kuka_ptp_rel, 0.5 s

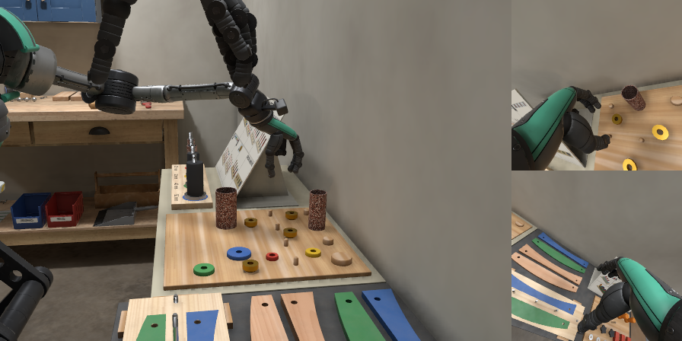R joints 108 88 -66 113 -91 91 -155, 418 -384 414, 0 0 -100, 100 0 0, 96, tips 15 -12 123, 21 106 124, 4 106 125, -13 107 122, -28 104 102. L joints 67 41 -61 80 34 -79 65, 640 290 132, 0 1 -100, -85 -53 -1, 52, tips 15 -13 124, 24 -80 125, 7 -80 125, -10 -40 66, -22 -39 60. Torso joints 289. Base. Camera 439 -808 445, 12 95 -27, 99 -12 1

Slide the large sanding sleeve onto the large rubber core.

R: PTP_REL {A1 0.05, A2 -0.03, A3 0.05, A4 0.10, A5 0.00, A6 0.09, A7 0.11}
L: PTP_REL {A1 6.62, A2 -19.17, A3 -1.14, A4 -29.42, A5 -3.15, A6 8.01, A7 -5.40}
L: GRIP(51.7)
